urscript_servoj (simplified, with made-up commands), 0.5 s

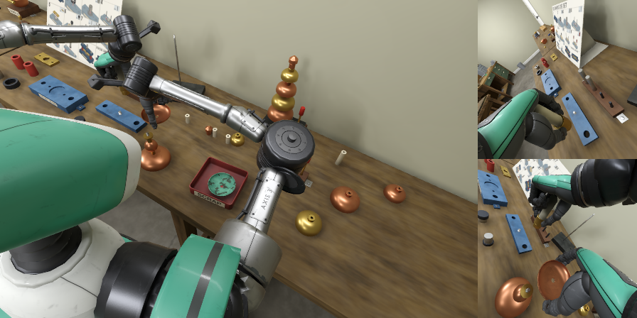R joints 105 15 -83 98 -115 82 -115, 490 104 173, 0 -1 -100, 94 34 -1, 76, tips 15 5 125, 24 98 126, 7 94 125, -10 43 56, -22 42 51. L joints 136 31 -128 88 90 -95 117, 571 251 183, 0 0 -100, -29 -96 0, 20, tips 15 -29 124, 23 -64 126, 6 -64 126, -10 -43 56, -22 -42 51. Torso joints 228. Base. Camera -10 -249 717, 61 12 -79, 27 -96 6
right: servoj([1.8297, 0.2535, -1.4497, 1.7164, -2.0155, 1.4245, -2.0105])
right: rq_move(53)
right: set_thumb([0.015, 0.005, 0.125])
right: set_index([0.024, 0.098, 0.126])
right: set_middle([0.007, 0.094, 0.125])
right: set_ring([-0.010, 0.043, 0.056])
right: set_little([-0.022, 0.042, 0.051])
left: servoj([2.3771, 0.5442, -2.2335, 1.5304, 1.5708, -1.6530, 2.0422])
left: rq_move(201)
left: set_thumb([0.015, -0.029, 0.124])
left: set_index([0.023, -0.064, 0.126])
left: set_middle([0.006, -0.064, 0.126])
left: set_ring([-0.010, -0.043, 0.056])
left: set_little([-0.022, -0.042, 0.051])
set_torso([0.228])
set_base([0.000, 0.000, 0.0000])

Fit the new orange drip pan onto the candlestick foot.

right: servoj([1.8233, 0.2411, -1.4613, 1.7758, -2.0377, 1.4397, -1.9375])
right: rq_move(92)
right: set_thumb([0.015, 0.015, 0.125])
right: set_index([0.023, 0.097, 0.127])
right: set_middle([0.006, 0.085, 0.125])
right: set_ring([-0.010, 0.043, 0.055])
right: set_little([-0.021, 0.041, 0.051])
left: servoj([2.3785, 0.5451, -2.2330, 1.5319, 1.5711, -1.6540, 2.0426])
left: rq_move(240)
left: set_thumb([0.017, -0.048, 0.118])
left: set_index([0.021, -0.052, 0.122])
left: set_middle([0.006, -0.056, 0.122])
left: set_little([-0.021, -0.041, 0.051])
set_base([0.000, 0.000, -0.0003])
